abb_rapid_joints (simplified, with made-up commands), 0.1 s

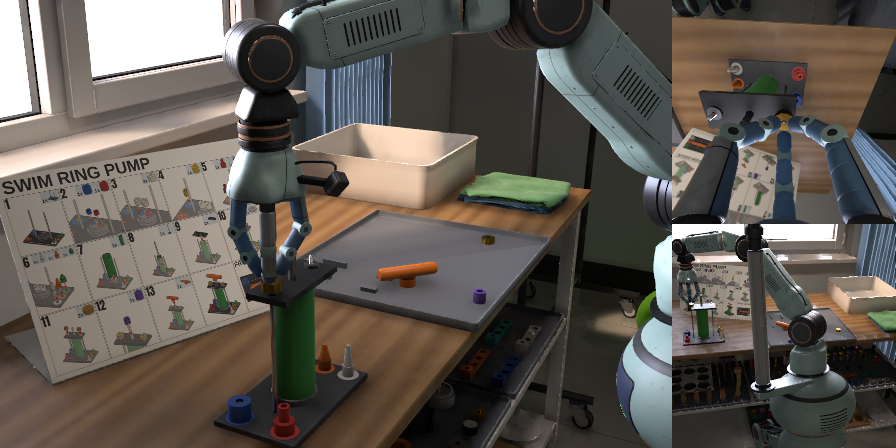R joints -38 31 63 -8 78 -13, 469 347 213, 0 -3 -100, 61 79 -3, 11, tips 0 -13 147, 10 8 147, -12 7 147. Torso joints 143. Base. Camera 119 1156 565, 30 -90 -32, -95 -31 0
MoveAbsJ [-37.9,31.5,62.8,-8.5,77.9,-13.3], v10, fine, tool0;
g_MoveTo 10.6;
Set_thumb [0.0,-13.0,146.7];
Set_index [10.4,8.0,147.2];
Set_middle [-11.8,7.1,147.3];
Set_torso [143.4];
Set_base [0.0,0.0,0.0];

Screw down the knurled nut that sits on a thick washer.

MoveAbsJ [-38.2,31.3,60.1,-8.4,80.8,-12.0], v150, fine, tool0;
g_MoveTo 11.7;
Set_thumb [0.0,-12.8,146.7];
Set_index [11.4,8.0,147.2];
Set_middle [-11.8,6.0,147.3];
Set_base [0.1,0.0,0.0];
